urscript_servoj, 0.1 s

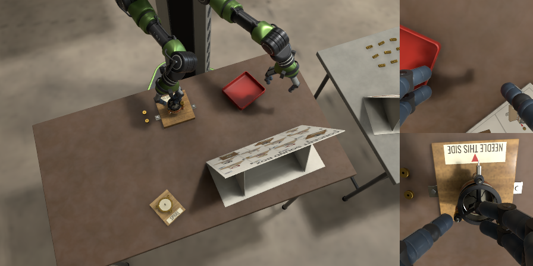R joints -52 16 74 -39 -99 -79, 425 105 119, 1 0 -100, -62 79 0, 28, tips 0 -23 146, 12 22 146, -12 21 146. L joints 57 -17 114 -14 -59 -158, 246 517 139, 0 0 -100, 25 97 0, 75, tips 0 47 145, 12 -45 147, -12 -45 147. Torso joints 828. Base. Camera 1039 414 1341, -38 -12 -92, -27 96 -1
servoj([-0.9064, 0.2844, 1.2835, -0.6887, -1.7205, -1.3784]) # right
rq_move(199) # right
set_thumb([0.000, -0.023, 0.146]) # right
set_index([0.012, 0.022, 0.146]) # right
set_middle([-0.012, 0.021, 0.146]) # right
servoj([0.9967, -0.2995, 1.9872, -0.2389, -1.0272, -2.7649]) # left
rq_move(104) # left
set_thumb([0.000, 0.047, 0.145]) # left
set_index([0.012, -0.045, 0.147]) # left
set_middle([-0.012, -0.045, 0.147]) # left
set_torso([0.828])
set_base([0.000, 0.000, 0.0000])

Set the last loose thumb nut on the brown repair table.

servoj([-0.9594, 0.3618, 1.1731, -0.6593, -1.7582, -1.2723]) # right
rq_move(198) # right
set_thumb([0.000, -0.024, 0.146]) # right
set_index([0.012, 0.022, 0.147]) # right
set_middle([-0.012, 0.022, 0.146]) # right
servoj([0.9963, -0.3005, 1.9885, -0.2388, -1.0276, -2.7645]) # left
